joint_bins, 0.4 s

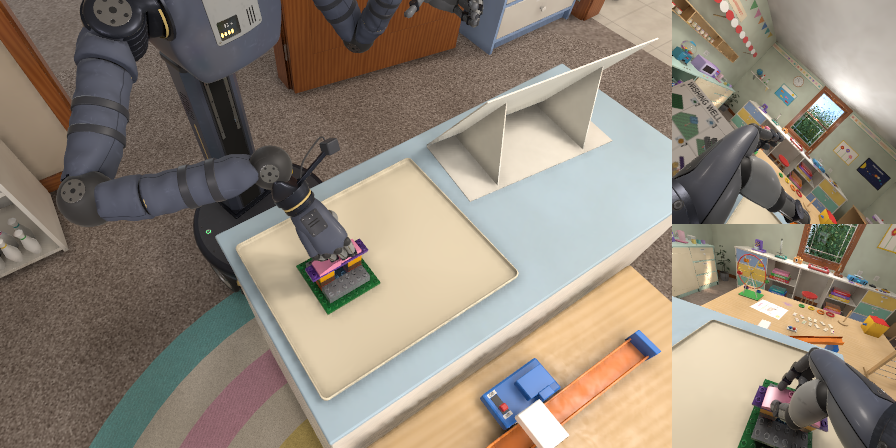R joints 60 47 -67 108 39 -67 85, 596 -162 905, 12 36 -93, 95 -30 1, 8, tips 15 28 124, 16 58 125, 7 44 64, -10 43 57, -22 41 52. L joints 9 25 16 141 49 -54 79, 482 212 1167, 52 -86 -1, -84 -51 -19, 96, tips 15 12 123, 21 -106 124, 4 -106 125, -13 -107 122, -28 -104 102. Torso joints 664. Camera 906 -481 1662, -40 38 -84, 72 70 -3

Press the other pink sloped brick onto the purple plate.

123 124 125 120 120 132 127 0 129 133 126 129 123 126 128 129 127 128 128 128 129 129 127 126 128 130 130 129 129 128 255 128 128 128 128 128 128 128 128 128 128 128 128 128 128 128 127
